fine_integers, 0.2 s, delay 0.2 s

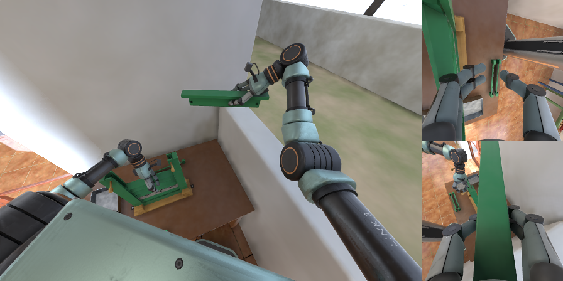R 620 88 648, -15 73 -66, 98 21 1, 14, tips 0 -15 145, 12 16 146, -12 16 146. L 303 364 307, -25 -34 -91, -72 -57 41, 24, tips 0 21 146, 12 -20 146, -12 -20 147. Base. Head 17 50. Camera 128 25 980, 61 19 -77, 29 -96 0
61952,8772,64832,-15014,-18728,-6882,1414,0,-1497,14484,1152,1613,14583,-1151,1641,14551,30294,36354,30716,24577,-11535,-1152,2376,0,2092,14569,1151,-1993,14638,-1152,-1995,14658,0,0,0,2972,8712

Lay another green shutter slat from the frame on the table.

61971,8758,64876,-15001,-18714,-6890,0,0,490,13494,1152,-244,13721,-1151,153,13989,37262,41438,31131,24286,-10889,-276,2389,0,2141,14510,1152,-1946,14631,-1151,-1962,14673,-13,12,-1,2963,8713
